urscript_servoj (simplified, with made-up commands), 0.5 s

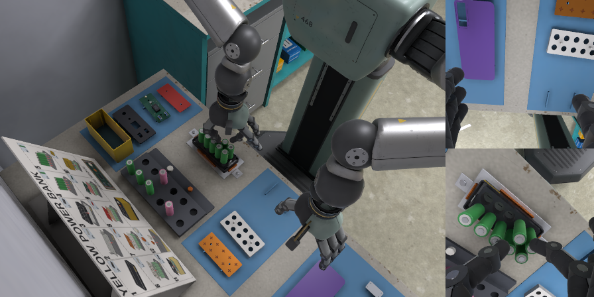R joints 114 15 -111 117 -67 14 56, 419 -28 92, 0 0 -100, -71 71 0, 22, tips 0 -21 145, 23 82 143, 0 19 147, -23 86 142. L joints 133 45 -130 113 -72 23 -119, 490 279 156, 0 0 -100, -1 -100 0, 123, tips 0 71 145, 23 -69 147, 0 -69 147, -23 -69 147. Torso joints 706. Base. Camera 853 336 968, -40 -34 -85, -72 69 6
right: servoj([1.9973, 0.2625, -1.9338, 2.0488, -1.1634, 0.2475, 0.9805])
right: rq_move(211)
right: set_thumb([0.000, -0.021, 0.145])
right: set_index([0.023, 0.082, 0.143])
right: set_middle([0.000, 0.019, 0.147])
right: set_ring([-0.023, 0.086, 0.142])
left: servoj([2.3137, 0.7934, -2.2724, 1.9798, -1.2516, 0.4004, -2.0766])
left: rq_move(7)
left: set_thumb([0.000, 0.071, 0.145])
left: set_index([0.023, -0.069, 0.147])
left: set_middle([0.000, -0.069, 0.147])
left: set_ring([-0.023, -0.069, 0.147])
set_torso([0.706])
set_base([0.000, 0.000, 0.0000])

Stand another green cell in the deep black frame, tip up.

right: servoj([2.0152, 0.2606, -2.0112, 1.7960, -1.1619, 0.3455, 0.7293])
right: rq_move(198)
right: set_thumb([0.000, -0.024, 0.145])
right: set_index([0.023, 0.101, 0.130])
right: set_middle([0.000, 0.022, 0.147])
right: set_ring([-0.023, 0.103, 0.130])
left: rq_move(8)
